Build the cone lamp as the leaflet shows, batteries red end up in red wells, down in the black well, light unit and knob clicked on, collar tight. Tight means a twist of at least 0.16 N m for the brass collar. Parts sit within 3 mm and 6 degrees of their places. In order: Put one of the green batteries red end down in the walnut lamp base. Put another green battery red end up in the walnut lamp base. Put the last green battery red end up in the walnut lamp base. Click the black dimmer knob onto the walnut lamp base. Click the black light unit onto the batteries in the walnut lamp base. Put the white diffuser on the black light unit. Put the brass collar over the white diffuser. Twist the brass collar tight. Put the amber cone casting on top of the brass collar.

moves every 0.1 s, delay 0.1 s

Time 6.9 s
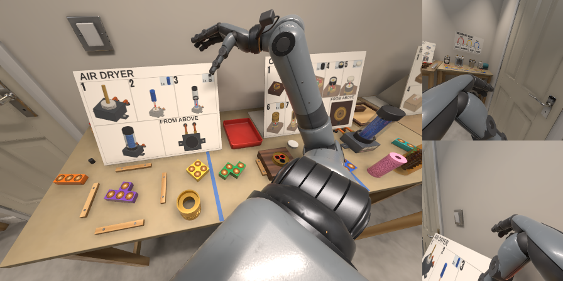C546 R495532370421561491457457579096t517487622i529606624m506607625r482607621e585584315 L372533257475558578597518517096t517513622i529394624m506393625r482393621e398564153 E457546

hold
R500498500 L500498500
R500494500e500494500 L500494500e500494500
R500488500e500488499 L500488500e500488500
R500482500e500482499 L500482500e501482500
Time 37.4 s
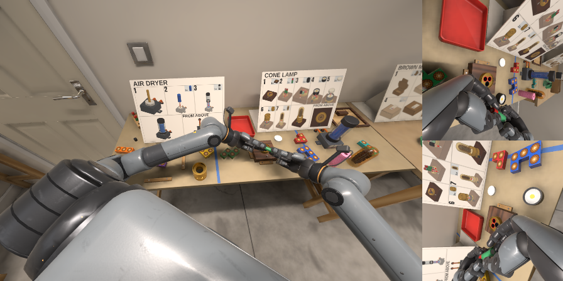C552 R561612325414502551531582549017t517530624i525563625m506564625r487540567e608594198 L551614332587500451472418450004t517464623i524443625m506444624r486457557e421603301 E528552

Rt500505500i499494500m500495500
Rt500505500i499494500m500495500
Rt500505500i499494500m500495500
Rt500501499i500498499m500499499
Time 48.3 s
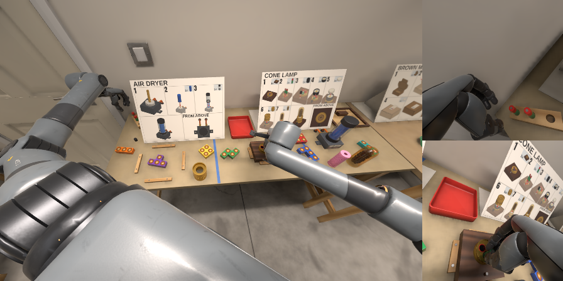C552 R562629342499600498544502590004t517537623i524556625m506558624r487542557e609575249 L382621406500600500481500402030t517476623i526430625m506430624r487460566e392573295 E528552

hold
hold
Rt501506498i500496498m500496498 Lt500499500i500501500
Rt500500501i500501500m500500501r500499501 Lt500493499i500503499m500503499r500500499
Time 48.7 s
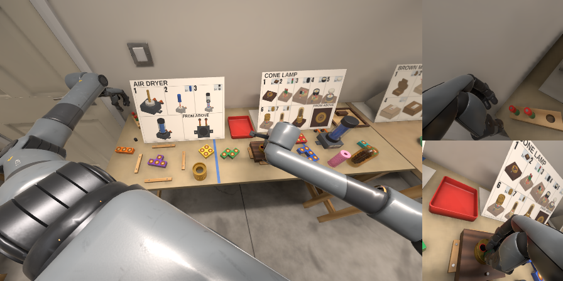C552 R562629342499600498544502590004t517536623i524556624m506558624r486543556e609575249 L382621406500600500481500402030t517476623i526430625m506430624r487460566e392573295 E528552

Rt500499500m500501500 Lt500498500i500501500m500501500r500500501
Rt500499500i500502500m500502500 Lt500493499i500503500m500503500r500500499
Rt500499499i500502500m500502499 Lt500501501i500500501m500501501r500500501
Rt500498500i500503500m500503500 Lt500497500i500501500m500501500r500500499
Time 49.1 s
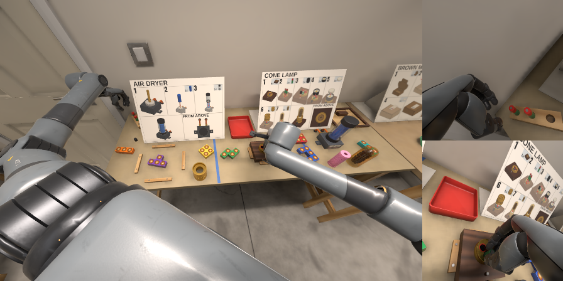C552 R562629342499600498544502590008t517534623i525558624m506560624r487542557e609575249 L382621406500600500481500402022t517471623i525433625m506432624r487460566e392573295 E528552

Rt500494500i501508500m500507500r500499503 Lt500503500r500500501
Ri501507500m500505500r500499505 Lt500502500
Ri500505500m500503500r500499505
Ri500501500r500499506
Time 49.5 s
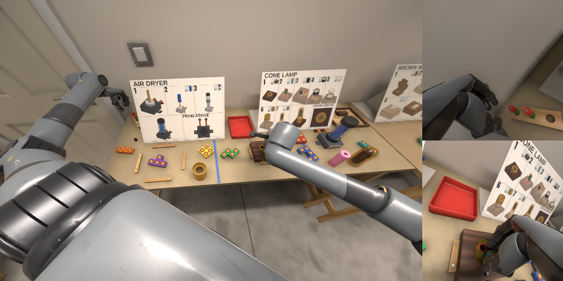C552 R562629342499600498544502590020t517529623i525565624m506566624r487541561e609575249 L382621406500600500481500402023t517473623i525433624m506433624r487460567e392573295 E528552

R500499500r500500505
R500498500r500500504
R501493499501501501500
R502485498
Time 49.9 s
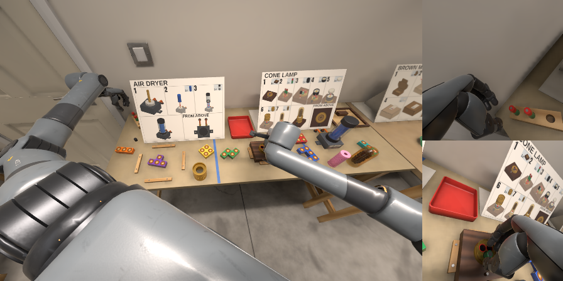C552 R562629342499600498544502590021t517528623i525566624m506566624r487540566e609575249 L382621406500600500481500402024t517474623i525433624m506433624r487460567e392573295 E528552

R506481496503503504500 L500499499
R511482493506506508500e513495482
R515487490508508511500
R517492489508508513500
